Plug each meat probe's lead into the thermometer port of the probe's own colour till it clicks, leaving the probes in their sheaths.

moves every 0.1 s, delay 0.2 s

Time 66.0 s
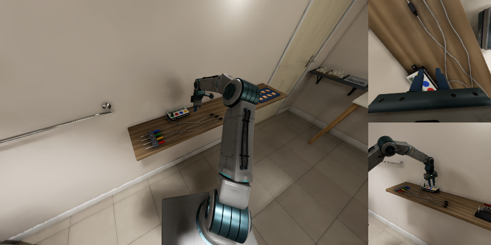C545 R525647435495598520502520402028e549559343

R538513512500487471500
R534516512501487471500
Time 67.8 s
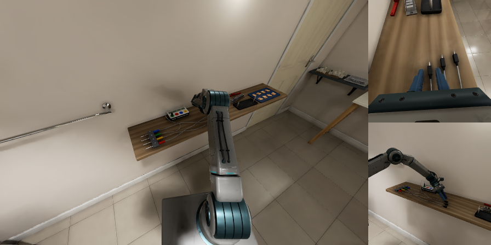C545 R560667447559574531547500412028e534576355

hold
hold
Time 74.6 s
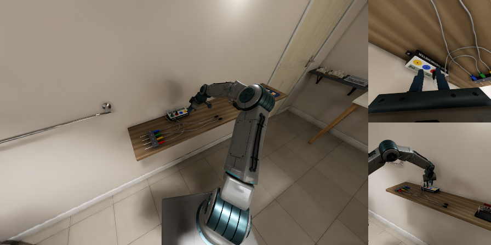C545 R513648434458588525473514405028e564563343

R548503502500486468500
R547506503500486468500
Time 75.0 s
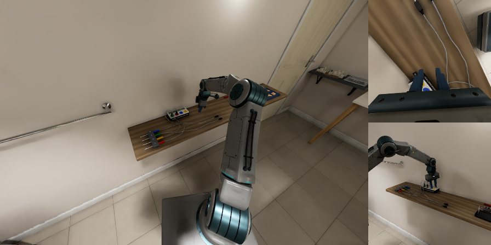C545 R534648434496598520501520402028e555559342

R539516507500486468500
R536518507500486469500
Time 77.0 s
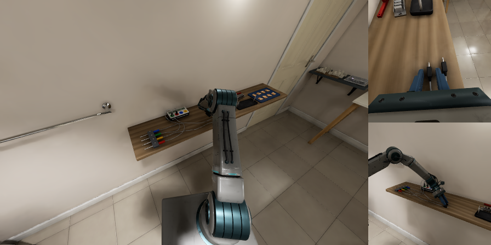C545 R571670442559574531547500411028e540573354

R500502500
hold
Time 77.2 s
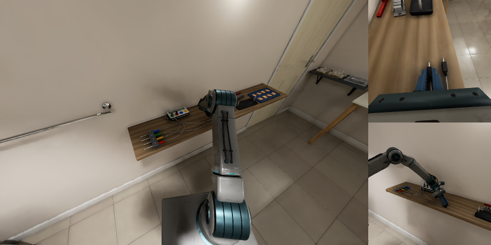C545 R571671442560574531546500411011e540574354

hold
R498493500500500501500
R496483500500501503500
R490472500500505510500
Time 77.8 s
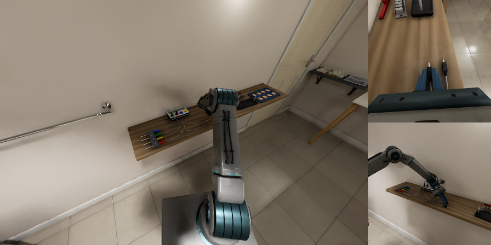C545 R570666442558576530545501411011e541572353

R469475499500513528500
R462479499499513530500
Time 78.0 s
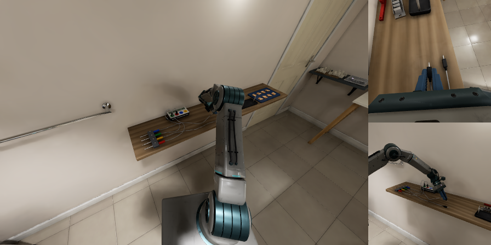C545 R565660442548584527538508408011e544568351

R456481499499513530500
R452484500500513530500
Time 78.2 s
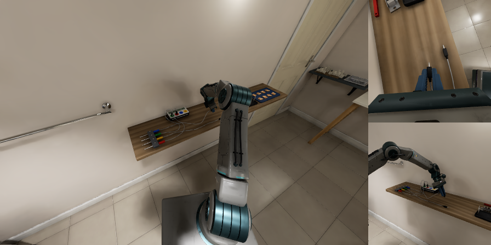C545 R558655442532592523527515405011e549566349

R448487501500513530500
R446491501500514530500
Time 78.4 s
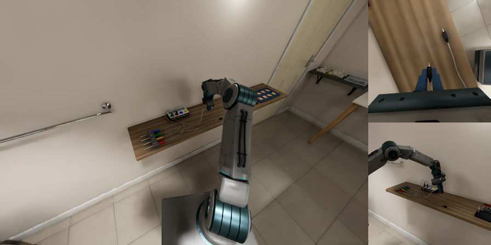C545 R549651441514597520514519403011e552565347

R445494501500514530500
R445497502500513530500e518510501
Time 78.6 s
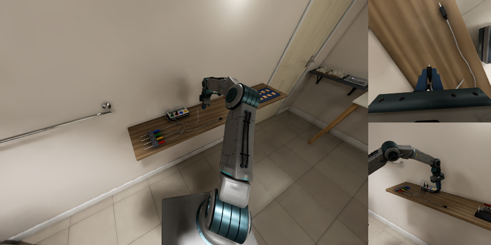C545 R538648442495598520500520402011e555565347

R446500502499513530500
R450504503499513530500
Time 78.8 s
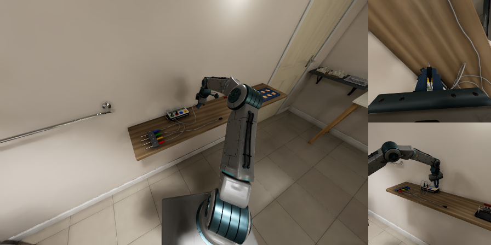C545 R526647442476595522486519403011e558566347

R453507503500513530500
R459510503500512527500
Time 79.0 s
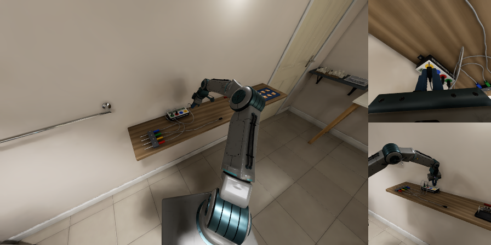C545 R515647443459588524473514405011e561569347

R465513503500510523500
R475516503500507514500
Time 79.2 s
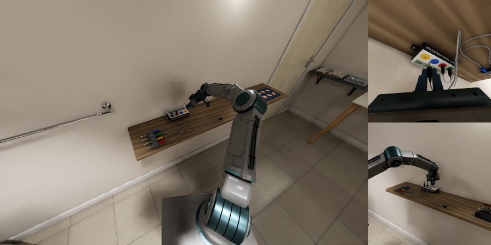C545 R506649443444578529463508408011e565573348

R485516502500503506500
R492510500
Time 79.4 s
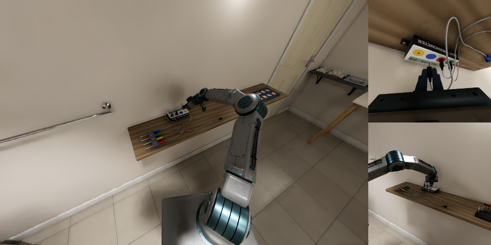C545 R499652444435569533456501410011e569578349

R497505500
hold
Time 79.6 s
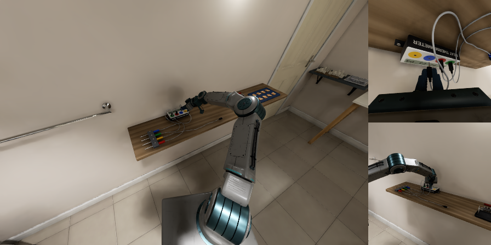C545 R497655444434567534455500411011e570581351

hold
hold
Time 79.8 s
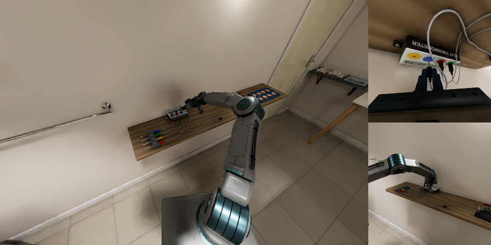C545 R496655445434567534455500411011e570582351

R500502500
R500503500
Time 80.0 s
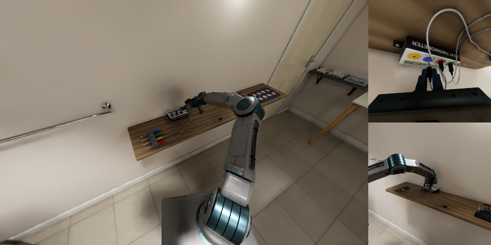C545 R496655444434567534455500411011e570582351

R500504500
R501504500
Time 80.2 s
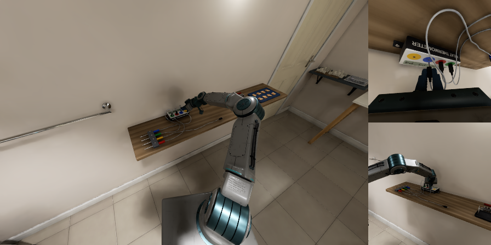C545 R496656445434567534455500411011e570582351

R500505499
R500506500
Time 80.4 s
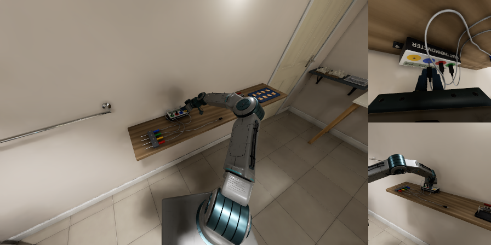C545 R496656445434567534455500411011e570583351

R500507500
R500508500
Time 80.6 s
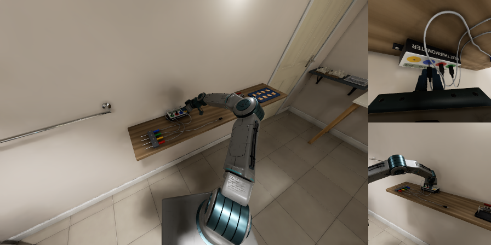C545 R496658444434567534455500411011e570583352

R500510500
R500510500
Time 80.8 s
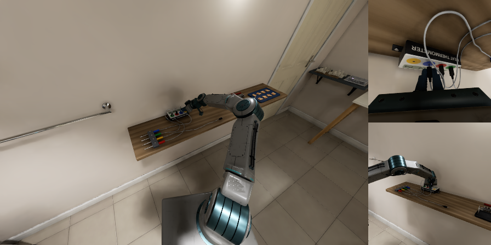C545 R496659445434567534455500411011e570584352

R500513500
R500515500
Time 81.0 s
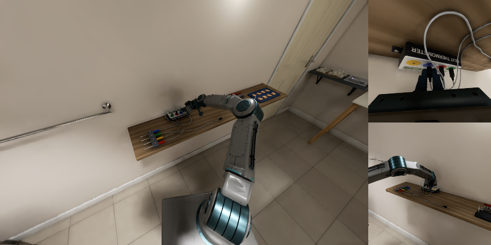C545 R496660445434567534455501411011e570585353

R500512500
hold
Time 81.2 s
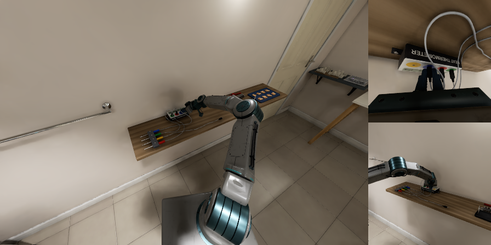C545 R496661445433566534455501411011e570586353

hold
R500507500
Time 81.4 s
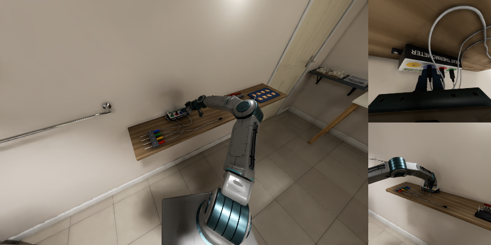C545 R496661445433566535454501411011e571587353

R500503500
R500500500
R500497500
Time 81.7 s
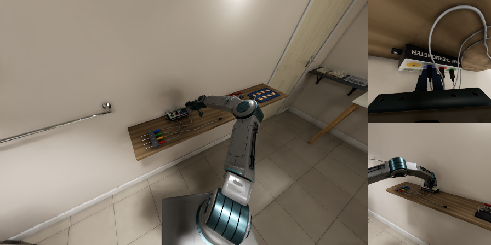C545 R496661445433566534455500411011e571587353

hold
hold
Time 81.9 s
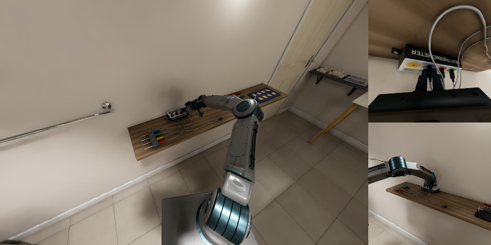C545 R496660444434567534455500411011e570586352

R500498500
R500500500501500501517
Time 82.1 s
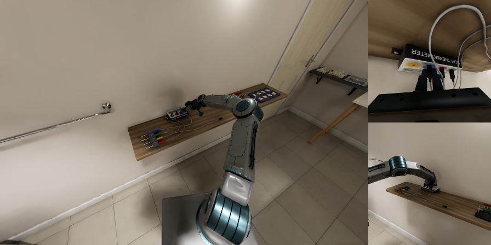C545 R496660444434568533455500411011e570585352

hold
R501500500500500500500
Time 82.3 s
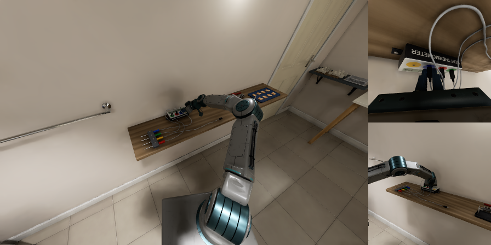C545 R496660444434568533455500411011e570585352

hold
R501500499
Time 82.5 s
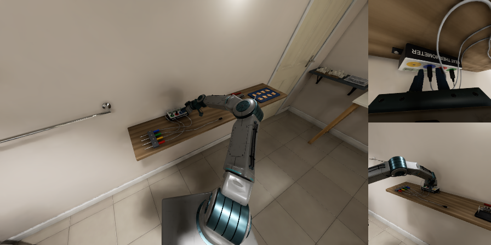C545 R496660445434567534455500411028e570586352

R507495496
R515487493500500499500
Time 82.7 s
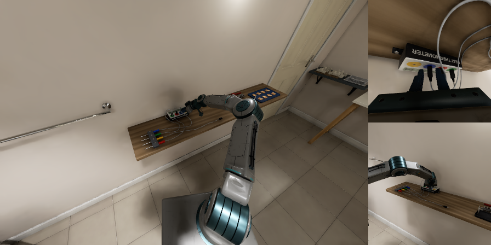C545 R496660445434567534455500411028e570586352

R528479488500498495500
R538476485500495489500
